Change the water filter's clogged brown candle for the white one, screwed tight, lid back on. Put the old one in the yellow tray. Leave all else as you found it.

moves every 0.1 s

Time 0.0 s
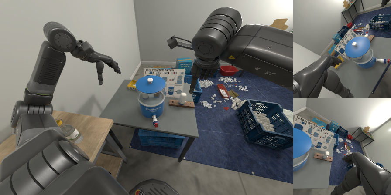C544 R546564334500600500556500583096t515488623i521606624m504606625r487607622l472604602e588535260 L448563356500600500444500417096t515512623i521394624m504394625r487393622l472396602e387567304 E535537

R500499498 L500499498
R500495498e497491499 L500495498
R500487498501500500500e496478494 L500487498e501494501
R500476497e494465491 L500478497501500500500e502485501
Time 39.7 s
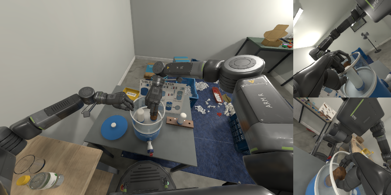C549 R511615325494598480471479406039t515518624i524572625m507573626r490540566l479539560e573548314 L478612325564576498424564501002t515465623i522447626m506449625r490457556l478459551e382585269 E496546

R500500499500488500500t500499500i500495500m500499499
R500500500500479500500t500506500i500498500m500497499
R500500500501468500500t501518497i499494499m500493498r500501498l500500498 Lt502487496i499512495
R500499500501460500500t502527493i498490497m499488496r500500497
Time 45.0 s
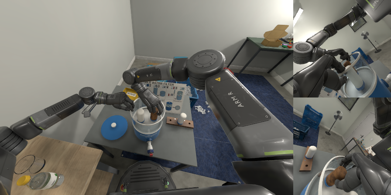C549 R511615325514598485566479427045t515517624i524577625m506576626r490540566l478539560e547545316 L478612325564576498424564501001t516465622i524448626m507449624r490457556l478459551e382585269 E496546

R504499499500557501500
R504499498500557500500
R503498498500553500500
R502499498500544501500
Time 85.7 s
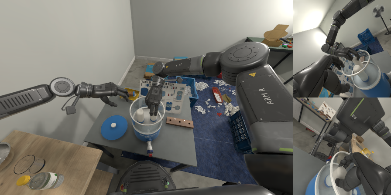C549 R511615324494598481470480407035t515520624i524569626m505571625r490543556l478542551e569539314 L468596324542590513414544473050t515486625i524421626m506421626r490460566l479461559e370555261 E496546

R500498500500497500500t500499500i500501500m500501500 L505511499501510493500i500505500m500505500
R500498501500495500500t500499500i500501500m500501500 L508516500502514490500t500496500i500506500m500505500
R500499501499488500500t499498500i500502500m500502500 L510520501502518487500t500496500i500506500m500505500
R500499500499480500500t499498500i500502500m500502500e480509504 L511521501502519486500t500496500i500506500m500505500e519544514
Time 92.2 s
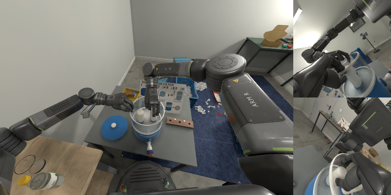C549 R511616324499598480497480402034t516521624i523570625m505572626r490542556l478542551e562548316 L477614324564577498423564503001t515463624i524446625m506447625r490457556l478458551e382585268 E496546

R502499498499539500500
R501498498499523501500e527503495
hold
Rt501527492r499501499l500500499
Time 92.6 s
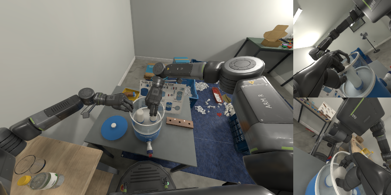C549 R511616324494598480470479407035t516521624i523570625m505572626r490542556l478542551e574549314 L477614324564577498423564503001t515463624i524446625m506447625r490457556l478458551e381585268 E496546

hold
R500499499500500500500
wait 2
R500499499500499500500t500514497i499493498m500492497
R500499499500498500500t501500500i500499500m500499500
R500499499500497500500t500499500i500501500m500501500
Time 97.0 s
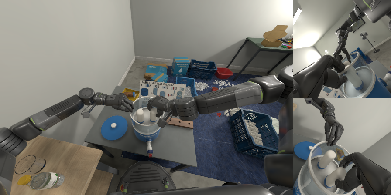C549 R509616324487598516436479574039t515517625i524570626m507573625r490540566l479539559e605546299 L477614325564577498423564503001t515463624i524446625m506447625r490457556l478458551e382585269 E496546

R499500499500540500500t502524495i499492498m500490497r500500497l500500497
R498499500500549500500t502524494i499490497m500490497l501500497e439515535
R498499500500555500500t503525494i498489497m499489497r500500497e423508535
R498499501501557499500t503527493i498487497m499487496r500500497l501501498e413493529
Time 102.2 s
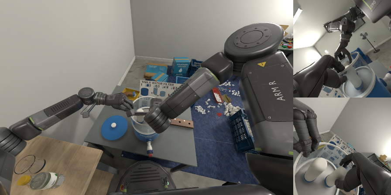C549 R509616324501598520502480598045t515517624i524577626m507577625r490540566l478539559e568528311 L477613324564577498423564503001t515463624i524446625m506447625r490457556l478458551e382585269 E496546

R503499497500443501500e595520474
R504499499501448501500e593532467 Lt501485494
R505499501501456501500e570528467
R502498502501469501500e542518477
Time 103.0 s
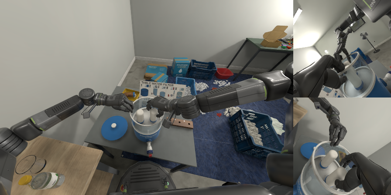C549 R510617324484598515428479566045t515517624i524577626m507577625r490540566l479539559e605539298 L477614325564577498423564503001t515463624i524446625m506447625r490457556l478458551e382585269 E496546

Rt500503500i500497500m500497500
R500499500500501500500t500505500i500495500m500495500e501505500
Ri500494500m500495500e501506500
R500500499500502500500t499500500i500494500m500495500e503508500
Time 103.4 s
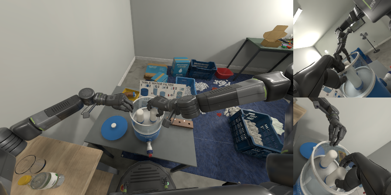C549 R509617324485598515429479567039t515518625i524572626m507573626r490540566l479539559e606540298 L477614325564577498423564503001t515463624i524446625m506447625r490457556l478458551e381585269 E496546

R500499499500502500500i500494500m500499500e501508500
R500499499500505500500i500494500e501511501
R500499499500512500500t501509499i499496499m500496499e498517504
R500500499500521500500t502526494i498489497m499488496r500500497l500501498
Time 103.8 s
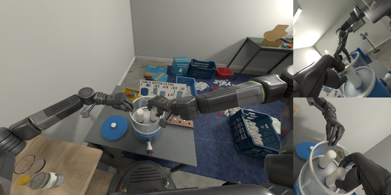C549 R509616324486598516437479574037t514518625i524569626m507572626r490540566l479539559e606544298 L477613324564577498423564503001t515463624i524446625m506447625r490457556l478458551e381585269 E496546

R499500499500532500500t504538488i497484494m499482493l501500497
R498500499500541500500t504534490m499484494e456517530
R498499500500549500500t504536488i498482494m500482493r500500497l501501498e437513535
R498499500500555500500t505539485i497479493m500480492l501500498e423508534
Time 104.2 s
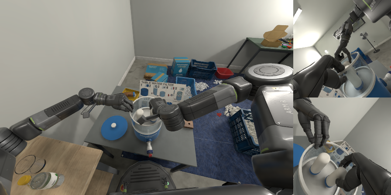C549 R509617324497598520487480597034t514520624i524568625m506571625r490540562l479540556e591551308 L477614324564577498423564503001t515463624i524446625m506447625r490457556l478458551e381585269 E496546

R498500500500558499500t505543482i497477492m500478491r500500497l500500498e414496528
R498500500501558499500t506545481m499477490r500500497l500500498e416480519
R499499501501558499500m499476490l500500498e422472508
R500499501501559499500r500501497l500501498e433471501
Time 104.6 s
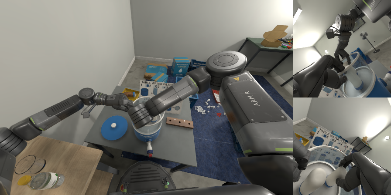C549 R509617325510598517551480583034t514521624i525568625m506571625r490540560l479540554e560546316 L477614324564577498423564503001t515463624i524446625m506447625r490457556l478458551e382585269 E496546

R500499501500559499500e443470495
R501499501500559499500e454478493
R501499502500560500500i496476491r500501498l500501499
R501499502501559500500e490521502
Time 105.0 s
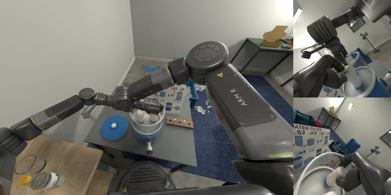C549 R510617325520598504595479521034t514521624i525568625m506572625r490541557l478541552e543539314 L477614325564577498423564503001t515463624i524446625m506447625r490457556l478458551e382585269 E496546

R502499501500558500500e500524503
R502499501500558500500r500502499l500501499e501515502
R502499501500558500500
R502499500501557500500e515510503
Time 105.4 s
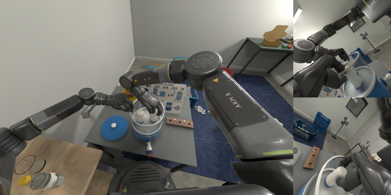C549 R510617325518598489582479447033t514521624i525568625m507572626r490543556l478542551e544546315 L477614324564577498423564503001t515463624i524446625m506447625r490457556l478458551e382585269 E496546

R502499500500550500500
R502499500500540500500
R501499500500523500500
Rt510543482i495476491m498474489
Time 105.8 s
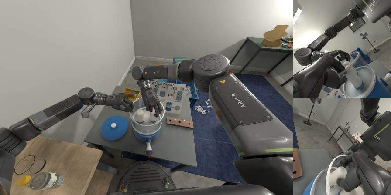C549 R511617325510598481542479412033t511522624i526568625m507572626r490543556l478542551e551549316 L477614324564577498423564503001t515463624i524447625m506447625r490457556l478458551e381585268 E496546

hold
Rt512543481
hold
R500499499500506501500 Lt503484495i499507497
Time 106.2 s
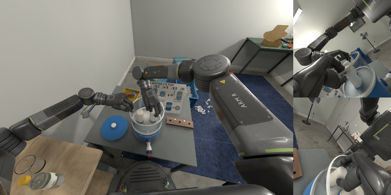C549 R511617325509598481541479411033t512522624i525568625m506572626r490543556l478542551e552549316 L477614324564577498423564503001t514463624i524447625m506447625r490457556l478458551e382585268 E496546

R500499499500517501500
R501499499501525501500
R501499500501529500500t513543481i496475491m499473488
R500499500501523500500 Li498505499
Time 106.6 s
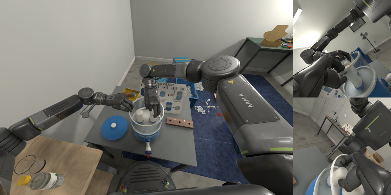C549 R511617324504598479516479404032t506523623i525566625m507573626r490543556l478542551e559549316 L476614325564577498423564503001t515464624i524448625m506448625r490457556l478458551e381585268 E496546

R498499500500514501500t520543481i495477491
R497499501501506501500
Rt524543481m498472487
Li499506497
Rt523543482i496479492m498473489
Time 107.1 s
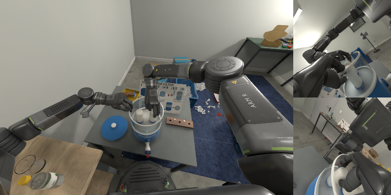C549 R511617324502598478507478403031t505523623i525566625m509573626r490543556l478542551e562550316 L476613325564577498423564503001t514464624i523448625m506448625r490457556l478458551e381585269 E496546

Rt513521495i498490497m498486496
Rt499500500i499500500m499500500
R498499501501501501500t499499500i499501500m498501500
R498499501501500501500t499498500i499501500m499500500
R498499500501499501500t500498500i499501500m499500500
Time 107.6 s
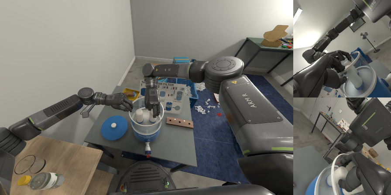C549 R511617324502598478506478403037t505522623i526569626m508577627r490543556l478542551e562550316 L476613325564577498423564503001t514464624i524448625m506448625r490457556l478458551e381585268 E496546

R499499500501498500500t500496499i499501499m500501499
R500499499501497500500t504492500i499506499m499505498r500499502l500500502
R500499499501497500500t507495501i498507499m498505498r500498506l501498505
R500499499501491501500t508498502i498506500r500499505l501497505
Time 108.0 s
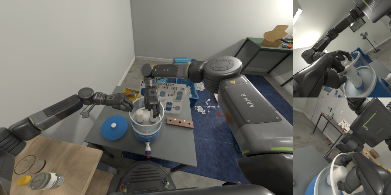C549 R511617324503598479509479403048t508515623i525576625m507581625r490542558l478542553e561550316 L477613324564577498423564503001t514464624i524447625m506447625r490457556l478458551e382585268 E496546

R501499500501483501500t506501501i498503500m499499500r500499503l500499504
R500499500500472500500i499500501m500496501r500498503l500500502
R500499500500462500500t502501500i500499500m500495500r500498504l500500502e467494499
R499499499500458500500m500496500r500499503
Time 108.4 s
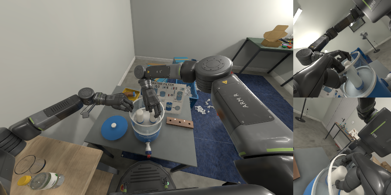C549 R510617325508598481541479411047t514516624i523578625m506579625r490539563l478540557e552549316 L477614324564577498423564503001t515464624i524447625m506447625r490457556l478458551e382585268 E496546

R500499499501460500500i501499500r500500502l500500502
R501499499501472500500r500501501l501500501
R501499499500486500500m500498500r500501501l501500501
hold
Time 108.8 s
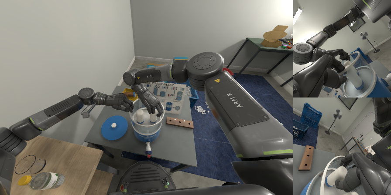C549 R511617325515598486573480434046t514516624i524577625m506577625r490540565l479540559e546546316 L477614324564577498423564503001t515463624i524447625m506447625r490457556l478458551e382585269 E496546

Rr500500501l500499501
hold
Rt501503500i500496500
Rt501505500i500495500
R501499498i500495500m500499500
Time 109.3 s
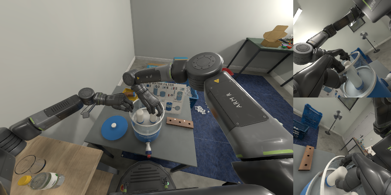C549 R510617325515598486573479434042t515519624i524574625m506577625r490540566l479539560e546547316 L477614324564577498423564503001t515463624i524447625m506447625r490457556l478458551e382585269 E496546

R501499498501501500500t500504500i500495500m500499500
R501499498t500503500i500495500m501500500
R501499498500501500500t500499500i499499500m500499500
R501499497t501514497i498493498m500492498r500500498l500500499 Lt504484494i499505498m499507496
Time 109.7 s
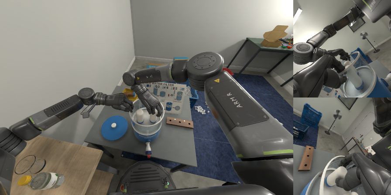C549 R510617325515598486572479434038t515521624i524571626m507577625r490540566l479539560e546546316 L477614324564577498423564503001t515463624i524447625m506447625r490457556l478458551e382585269 E496546

R501499497500502500500t503529491i498486496m499485495r500500497l501500497
R501499497500504500500t504540484i498480493m499481493
R501499497500511500500t504542482i497478493m499479493r500500497l501501497
R501499497500518500500m499479492r500500497l501501497
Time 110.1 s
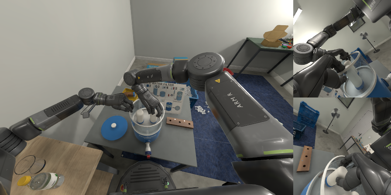C549 R511617324515598485567479429033t515524624i525569625m506575625r490540563l479539557e547547316 L477614324564577498423564503001t515463624i524447625m506447625r490457556l478458551e382585268 E496546

R501498497500522501500t505542482i496477493m499477492
R500498498500521501500m499476491r500500497l500500498
R499498499500514501500t510541482m499475491r500500497l500500498
R498499499t513541481l500500498
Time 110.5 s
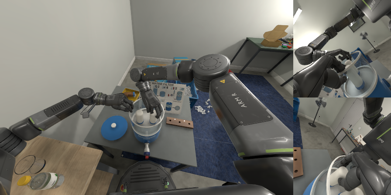C549 R511617323511598482548479415032t508525623i524568625m507576626r491540559l479540554e551548316 L477614324564577498423564503001t515463624i524447625m506447625r490457556l478458551e381585268 E496546

hold
R497499499500502500500t515541481m498474490r499501498l500501498
hold
Rt516541481i497478492
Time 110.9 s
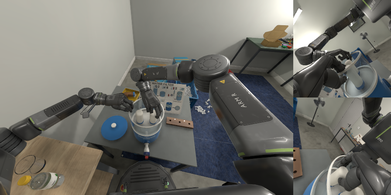C549 R511617323511598482547479415032t508526623i524568625m506576626r490540557l479541552e551549316 L476614325564577498423564503001t515463624i524448624m506447625r490457556l478458551e381585268 E496546

Rr500502499l500501499
Rt512528491i498485496m500482495r500501500 Lt503489497i499503499m500505497
Rt502507499i499497499m500496499r500500501l500500501 Lt501498500i500501500m500501500
Rt499499500i499501500m500501500r500499501l500499501 L503499498500499499500t500501500i500499500m500499500
R499499500500501501500t499499500i499501500m499501500r500499500 Lt500501500i500498500m500499500
R499498499500499501500t499498500i499501500m499501500 Lt500501500i500498500m500498500
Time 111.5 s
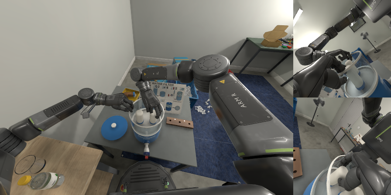C549 R511617323511598482547479414036t508524623i525571626m507580626r490541557l478541552e551549316 L477613324564576498424564502005t514466624i524447625m506446625r490457556l478458551e381585268 E496546

R499496499500495500500t500497500i499501500m499501500 Lt501501500i500497500m500497500
R499493499500489500500t502491500i499506500m500505499r500500502l501500501 L502498498t501506500i500492500m500491500r500501502l500501501
R499488499500480500500t504490500i498509499m500508499r500498503 L501493498t501513500i500486501m500486500r500504504l501502505
R500483498501472500500t505492501i498509499m500506499r500500506l501499505e486481497 L500485499t501521499i500482501m500482500r500501505l500501504
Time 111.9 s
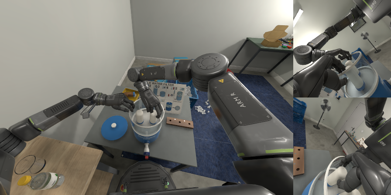C549 R510615323513598483559479422048t510517623i524577626m506584625r490540559l479540553e549547316 L477613324565576498424565502019t515472624i524439625m506437625r490458557l478460552e381585268 E496546

R500480498501466500500t504497501i499504500m500501500r500500504e481471495 L498475499t501516499i500484500m500485500r500501503l501502504
R501478498500462500500t503499501i501500500m500497500r500500503l500499503e482466493 L491470499t500507500i500490500r500499505l501501504
R500478498500460500500i501498500m500495500r500500502l500500502e486469492 L474475499500499501500t500500501l501501504
R500478497500460500500m500495500r500500502l500500502 L460483499500499503500t500498501l500499503
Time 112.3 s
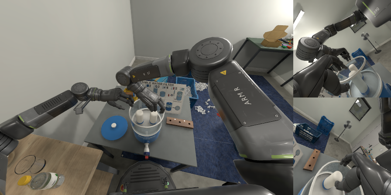C549 R510607323519598492589479460054t514513625i524580625m506584625r490539563l479539557e543535314 L473603324564577499423564502048t515486624i524423625m506423625r490459563l479461558e378580267 E496546

R500478497500460500500m500496500r500500502 L456493499500500508500r500500502l500500501
R502478498500462500500r500500502l500500502e500466489 L462500500500501513500l500500501
R507478499500467500500e504463487 L472506502501501517500
R515478500500479500500r500501501e514468489 L480509502501501520500r500501501
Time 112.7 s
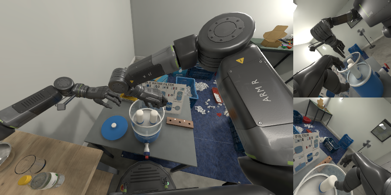C549 R511599323521598502597479510052t514513625i524580625m506580625r490540566l479539559e544522310 L457603325552585499415552502047t515485625i524423625m506422625r490459565l478461559e374573262 E496546

R529479501500503502500 L483510502501500521500
R542481503500524503500 L483511502500500521500
R549483504500537503500 L483514502500500520500
R551483504500540503500e543492494 L483518502501501520500e501489507
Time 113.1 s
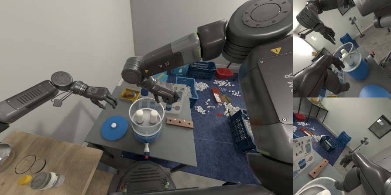C549 R525592325517598498598483490052t514513625i524580625m506580625r490540566l478539559e558517308 L448608326527596499404527503047t515485625i524423625m506422625r490460566l478461560e373569264 E496546

R551482503501540502500e540485488 L483527502501501520500e502493507
R550482503501540502500e540486485 L485537501501502518500e504499507
R549483502502540503500 L489546500501502513500
R547484503502538503500 L494552500501503508500
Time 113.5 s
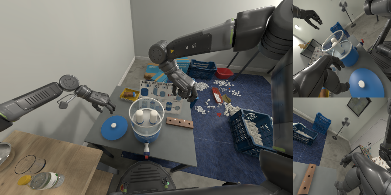C549 R544585326511599492579487440052t514513625i524580625m506580625r490540566l479539559e575512303 L441623327504600500400504505047t515485625i524423625m506422625r490460566l478461560e374568267 E496546

R542486502502533502500 L498555500501503504500
R534488502501526501500 L500555499500503502500
R523492500501518500500 L501552499e510520506
R513495500500510500500 L501543499500502500500
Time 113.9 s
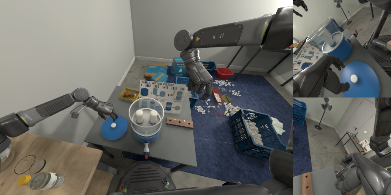C549 R557580327505599491551490415052t514513625i524580625m506580625r490540566l479539559e588513298 L440644327500600500400500509047t515485625i524423625m506422625r490460566l478461560e378576269 E496546

R506497499500505500500 L500531499
L500518499501501500500
L500508499
hold
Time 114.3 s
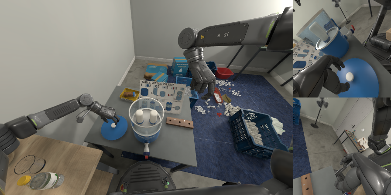C549 R558580327505599491547490412052t514513625i524580625m506580625r490540566l479539559e589513297 L440653326500600500401500510047t515485625i524423625m506422625r490460566l478461560e380580270 E496546

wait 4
R501499499
L500498500
hold
hold
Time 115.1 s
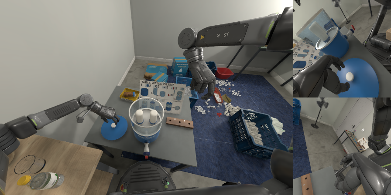C549 R558580327505599491547490412052t514513625i524580625m506580625r490540566l479539559e589513298 L440653327500600500401500510047t515485625i524423625m506422625r490460566l478461560e380580270 E496546

hold
L500505499
L500512498
L500520498
L501523498
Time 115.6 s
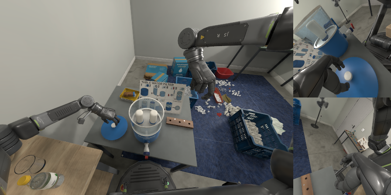C549 R558580327505599491547490412052t514513625i524580625m506580625r490540566l479539559e589513298 L440658326500600500401500510047t515485625i524423625m506422625r490460566l478461560e381582270 E496546

L501520499
L500514499
hold
L500501499
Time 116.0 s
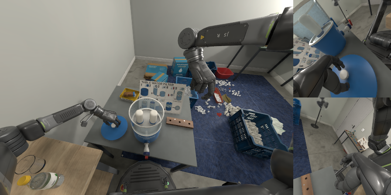C549 R558580327505599491547490412052t514513625i524580625m506580625r490540566l479539559e589513298 L440664326500600500401500510047t515485625i524423625m506422625r490460566l478461560e383585270 E496546

hold
hold
Lt500494500i500505500m501505500
hold
Li500505500m500505500
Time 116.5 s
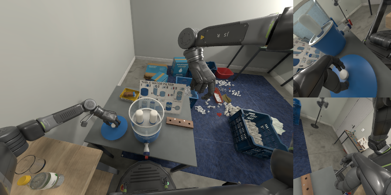C549 R558580327505599491547490412052t514513625i524580625m506580625r490540566l479539559e589513298 L440664326500600500401500510040t515481625i524426625m507426625r490460566l478461560e383585270 E496546

Lt500495500i500506500m500505500
Lt500495500i500505500m500505500
Lt500495500i500506500m500505500
Lt500494500i500506500m500505500
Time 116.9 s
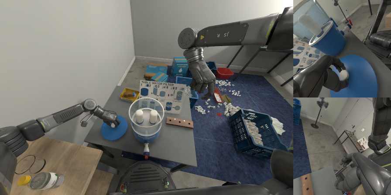C549 R558580327505599491547490412052t514513625i524580625m506580625r490540566l479539559e589513298 L440664326500600500401500510028t515475625i524432626m506432625r490460566l478461560e383585270 E496546

Lt500499500i499501500m500501500
Lt500494498i499502499m500502499
Lt501490497i499504498m500503498r500500497l501499498
Lt501487496i499506498m500505498
Lt501488497r500500497l501499497
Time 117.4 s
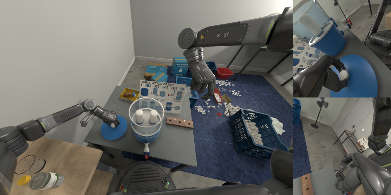C549 R558580327505599491547490412052t514513625i524580625m506580625r490540566l479539559e589513298 L440664326500600500401500510026t515474624i524433625m507432625r490460563l479460557e383585270 E496546

Li499506499r500500497
Lr500500497l500500498
Lr500500497l500500498
hold
Lr500499497l500499498
hold
